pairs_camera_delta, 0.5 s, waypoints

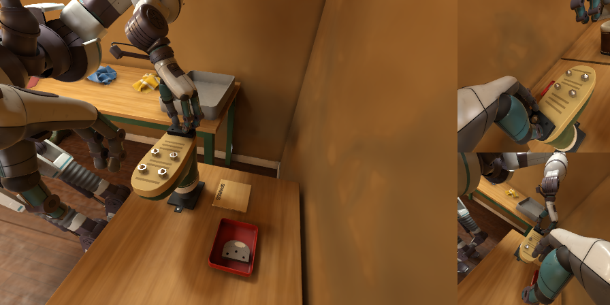R -213 42 307, -6 77 63, 22 -61 76, 72, tips 21 12 153, 30 105 155, 6 104 154. L -137 -89 614, -5 77 63, -82 -40 42, 30, tips 21 -33 153, 34 -83 155, 9 -83 154. Camera 632, 5 -77 -64

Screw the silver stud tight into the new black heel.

R: position x=+0 y=+0 z=+0 grip=-1 thumb thumb_x=+0 thumb_y=-1 thumb_z=+0 index index_x=+0 index_y=+0 index_z=+0 middle middle_x=+0 middle_y=+0 middle_z=+0 | L: position x=+0 y=+1 z=+0 rotation rx=+2.9 ry=-42.3 rz=-35.0 grip=+1 thumb thumb_x=+0 thumb_y=+1 thumb_z=+0 index index_x=+0 index_y=+0 index_z=+0 middle middle_x=+0 middle_y=+0 middle_z=+0
